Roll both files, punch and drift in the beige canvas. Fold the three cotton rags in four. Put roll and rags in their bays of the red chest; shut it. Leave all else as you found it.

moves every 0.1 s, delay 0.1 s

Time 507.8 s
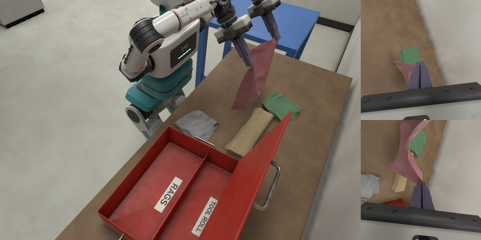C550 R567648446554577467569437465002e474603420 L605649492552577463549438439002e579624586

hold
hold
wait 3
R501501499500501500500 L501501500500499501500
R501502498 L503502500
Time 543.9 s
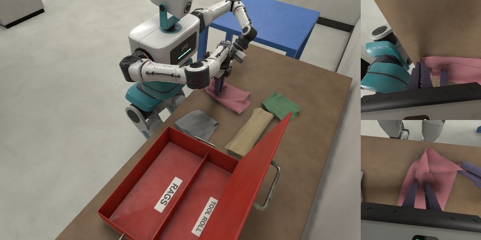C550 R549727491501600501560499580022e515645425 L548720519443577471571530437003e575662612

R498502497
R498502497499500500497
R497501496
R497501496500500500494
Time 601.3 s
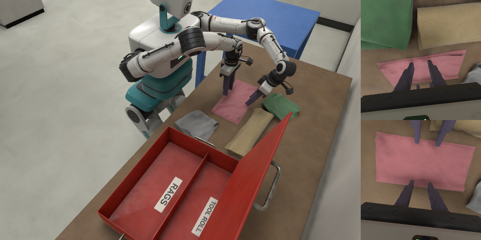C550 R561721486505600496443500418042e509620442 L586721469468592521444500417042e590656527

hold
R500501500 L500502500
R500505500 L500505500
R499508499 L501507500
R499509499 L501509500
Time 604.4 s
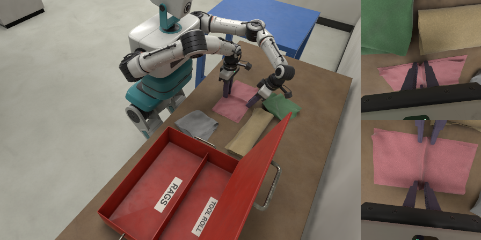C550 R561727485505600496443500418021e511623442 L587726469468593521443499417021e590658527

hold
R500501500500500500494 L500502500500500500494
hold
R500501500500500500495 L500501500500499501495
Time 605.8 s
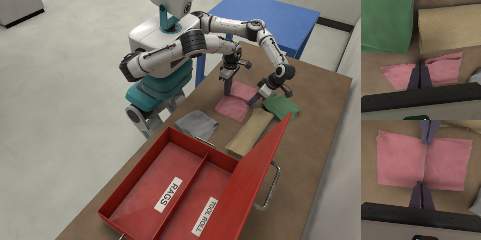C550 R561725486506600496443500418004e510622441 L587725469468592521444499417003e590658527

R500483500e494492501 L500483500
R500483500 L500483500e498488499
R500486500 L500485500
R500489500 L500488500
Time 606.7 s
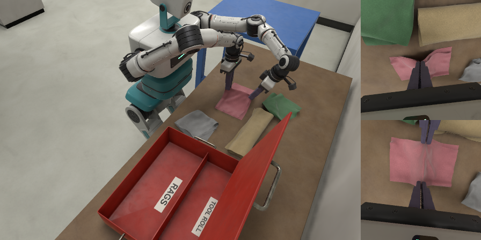C550 R561715485505600496442500418004e507618440 L587714469468592521444499417003e589652527

R501483502504500498500 L501483502504500497500
R500477503505500497500 L501477502505500496500
R500475503505500497500 L500475503506500496500
R501475503505500497500 L501475504505500496500e491481490
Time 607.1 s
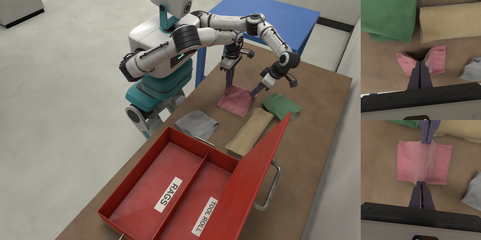C550 R561708486509600501443506418004e504616437 L587708469471592525444505417003e588649525

R501476504505500497500 L501476504505500497500e488477491
R502476507506500496500e488492493 L502476507506500497500e488478492
R503476511506500496500 L503476510507500495500e488479494
R505480515506500496500 L505480514507500495500e488477498
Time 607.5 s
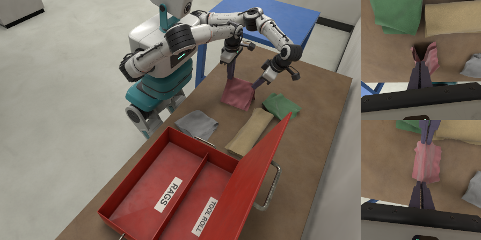C550 R562697488514599509443516419004e499612433 L587697472476591533445515418003e583640522

R507485519507500495500 L508485519507500496500e489477502
R512492525509500494500 L512491525508500495500e494482507
R516497531509500494500 L515497530509501494500e498487511
R519499537509500494500 L520499536509501493500e502488515
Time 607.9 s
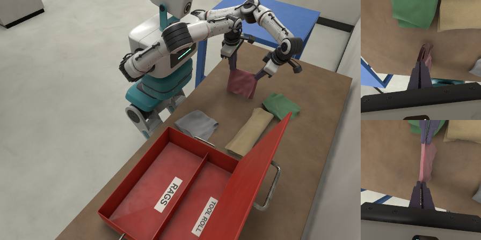C550 R565690497521596520445528422004e497612432 L591690480483589543446528420003e579631522

R521498540510500493500 L522498540509500493500e503489517
R519498535510500493500 L519498534509500494500e500491511
R515499526510500493500 L515499525509500494500e498494503
R509500514507500495500 L509500514507500495500e498497500
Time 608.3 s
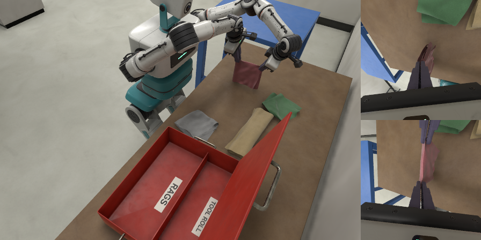C550 R573690513530590532448543426004e503614437 L599689496491583554449543425003e580626529

R504502506 L504502506e499499499
R502503503501500499500 L502503503501500499500
R501504502501500499500 L502503502
R500502500501500500500
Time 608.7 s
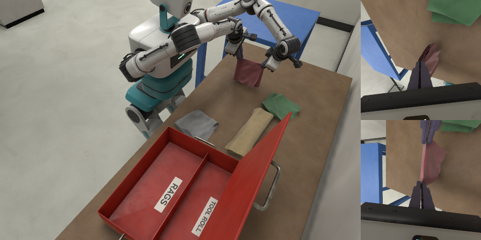C550 R576690517534586538450550429004e504616437 L602690500495580560452550428003e579625529

R500500500 L500501500
hold
hold
R500500500
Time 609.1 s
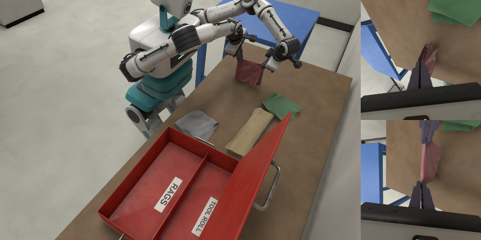C550 R576691517534586538450551430004e504616437 L602691500495580560452550428003e579625529

hold
hold
hold
hold
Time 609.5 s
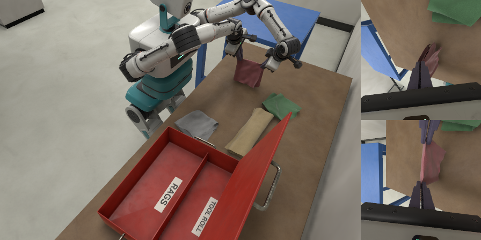C550 R576691517534586538450551430004e504616437 L602691500495580560452550428003e579625530

hold
hold
hold
hold
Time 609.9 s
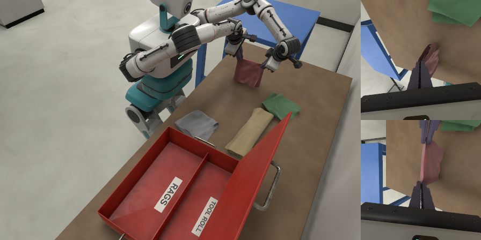C550 R576691517534586538450551430004e504616437 L602691500495580560452550428003e579625530

hold
hold
hold
hold
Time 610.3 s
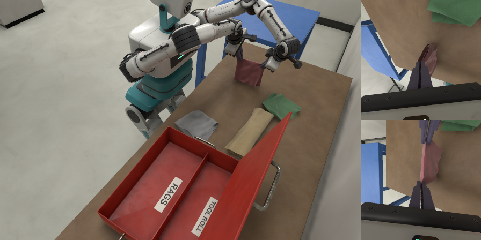C550 R576691517534586538450551430004e504616437 L602691500495580560452550428003e579625530

hold
hold
hold
hold
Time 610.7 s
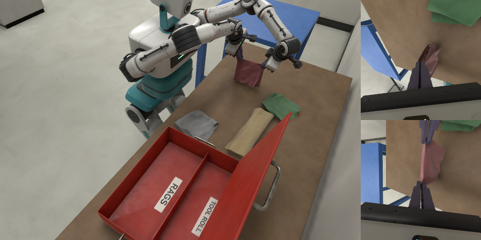C550 R576691517534586538450551430004e504616437 L602691500495580560452550428003e579625530

hold
hold
hold
hold
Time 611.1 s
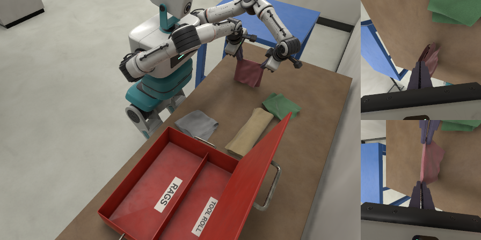C550 R576691517534586538450551430004e504616437 L602691500495580560452550428003e579625530

R497505496 L498505496
R494510492499500501500 L495511491499500501500
R492512489498500501500 L492513488
R491512487498500502500 L491511487498500501500
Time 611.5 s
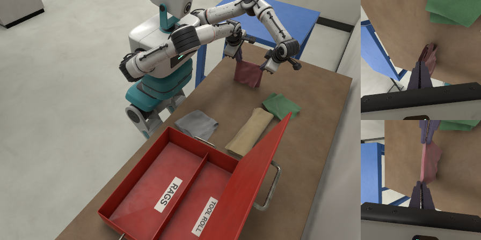C550 R575693515534586538450550429004e504616436 L601693499494580559451550428003e580627528

R490508485497500502500 L490508485496500502500
R489505484496499502500 L490505484496500502500
R488504483496499503500 L489504483496500502500e496501491
R487504481496500503500 L487504481496500503500e495501490
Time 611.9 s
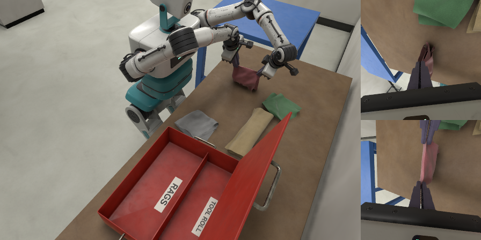C550 R571697509531589534449546427004e502616433 L597697492492582556450545426003e580629525

R487506481496500503500 L487506481496500503500
R488508482497500503500e493496494 L488508482496500502500
R487511482497500503500e493496495 L488510482496500502500
R487512481496500503500e494498494 L487512481496500503500
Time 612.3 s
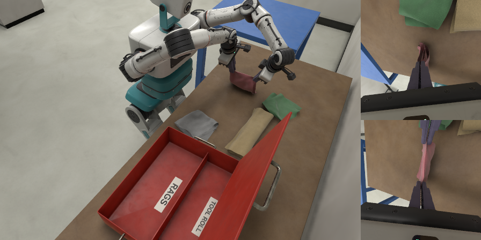C550 R565700501527592529447539425004e498614429 L591699484489585551449539424003e578630521

R487514481496500503500e495500493 L487515480496500503500
R486516480496500503500e495500493 L487517480496500502500
R486518479496500502500e495500493 L486518479496500502500
R486519480496500502500 L486518480496500503500
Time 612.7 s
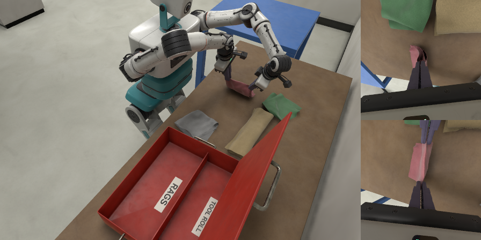C550 R559706492523594524446533423004e496614426 L585706475485587546447533422003e577634516

R486520481497500502500 L486519480496500502500
R487520481497500502500 L487521481497500501500
R488519482498500502500 L488520482498500501500
R489518484498500502500 L489518484498500501500e494512487
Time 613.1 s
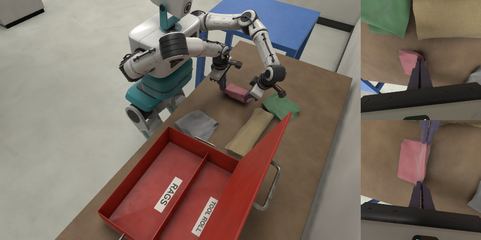C550 R553715483521596519445528421004e494614423 L579714467483589542446527420003e575640510

R490517486498500502500 L491516486497500501500e495509488
R492514488498500501500 L492514488497500502500e496508492
R493511490498500501500 L494512490
R495509492498500501500 L495509493498500501500
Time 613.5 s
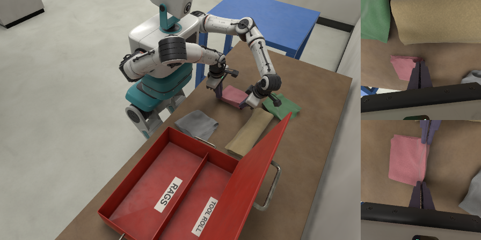C550 R549722477519597517445524420004e493616420 L575722460481590539446523419003e573645506

R497505496498500501500 L497505496
hold
hold
hold
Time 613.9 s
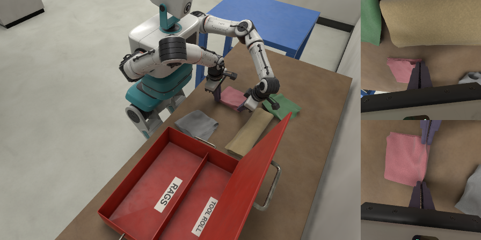C550 R547724475518597514444522420004e493616420 L573724458480590538445522419003e572647505

R499501499500500500510 L500500499500500500510
R499501498500500500512 L500500498500500500513
R499500497 L499501497
R498500497500500500520 L498501497500500500521
